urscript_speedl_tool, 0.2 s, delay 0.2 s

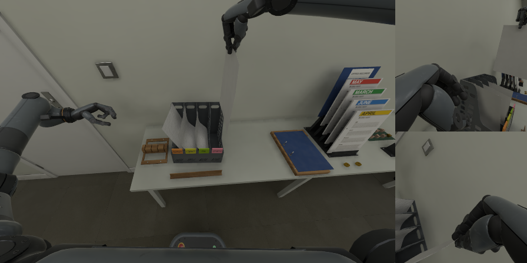R 107 131 466, 10 95 29, -61 -17 77, 0, tips 13 43 124, 24 48 124, 6 45 63, -14 43 56. L -401 411 444, 80 57 -16, -44 39 -81, 22, tips 16 -27 123, 25 -66 124, 6 -66 125, -13 -40 66. Base. Head 1 48. Camera 742, 0 74 67, 100 0 0

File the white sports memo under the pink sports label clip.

speedl(in_tool([0.019, 0.081, 0.145, 0.15, 0.08, 0.09]), a=5) # right
rq_move(255) # right
set_thumb([0.000, 0.000, 0.000]) # right
set_index([0.000, 0.000, 0.000]) # right
set_middle([0.000, 0.000, 0.000]) # right
set_ring([0.000, 0.000, 0.000]) # right
speedl(in_tool([0.000, 0.000, 0.000, 0.00, 0.00, 0.00]), a=5) # left
rq_move(196) # left
set_thumb([0.000, 0.000, 0.000]) # left
set_index([0.000, 0.000, 0.000]) # left
set_middle([0.000, 0.000, 0.000]) # left
set_ring([0.000, 0.000, 0.000]) # left
set_base([0.000, 0.000, 0.00])
set_head([0.00, 0.00])
